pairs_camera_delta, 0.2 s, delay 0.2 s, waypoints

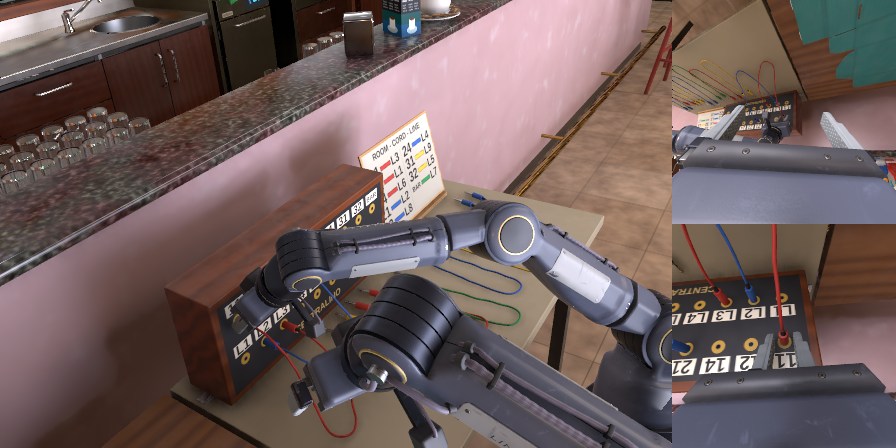R -151 162 1032, -46 50 73, -57 46 -68, 26. L 10 179 686, -21 42 88, -89 30 -35, 110. Base. Camera 832, -8 -85 -51

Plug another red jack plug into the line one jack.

R: position x=+38 y=-18 z=-34 rotation rx=-0.3 ry=+0.3 rz=-0.4 | L: position x=+0 y=+0 z=-1 | base forward=+0 left=+0 turn_left=+0.0
